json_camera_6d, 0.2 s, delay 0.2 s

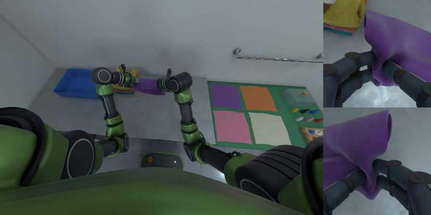R 25 -118 691, 7 1 100, 97 22 -7, 7, tips 0 -21 145, 12 3 147, -12 4 146. L -178 -147 707, 8 2 100, 98 -16 -8, 5, tips 0 14 145, 12 -10 146, -12 -6 146. Base. Head 5 62. Camera 784, 0 -47 -88
{"right": {"position": [0.025, -0.118, 0.691], "rotation": [0.224, -0.975, -0.006, 0.972, 0.224, -0.069], "gripper": 0.007, "thumb": [0.000, -0.021, 0.145], "index": [0.012, 0.003, 0.147], "middle": [-0.012, 0.004, 0.146]}, "left": {"position": [-0.178, -0.147, 0.707], "rotation": [-0.157, -0.987, 0.028, 0.984, -0.159, -0.079], "gripper": 0.005, "thumb": [0.000, 0.014, 0.145], "index": [0.012, -0.010, 0.146], "middle": [-0.012, -0.006, 0.146]}, "base": [0.000, 0.000, 0.000], "head": [0.089, 1.083]}

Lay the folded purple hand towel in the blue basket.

{"right": {"position": [0.019, -0.122, 0.689], "rotation": [0.232, -0.973, -0.014, 0.969, 0.233, -0.078], "gripper": 0.000, "thumb": [0.000, -0.002, 0.137], "index": [0.012, -0.012, 0.139], "middle": [-0.012, -0.010, 0.139]}, "left": {"position": [-0.185, -0.154, 0.705], "rotation": [-0.165, -0.986, 0.019, 0.983, -0.166, -0.078], "gripper": 0.000, "thumb": [0.000, -0.005, 0.136], "index": [0.012, 0.003, 0.140], "middle": [-0.012, 0.007, 0.140]}, "base": [0.000, 0.000, 0.000], "head": [0.089, 1.083]}
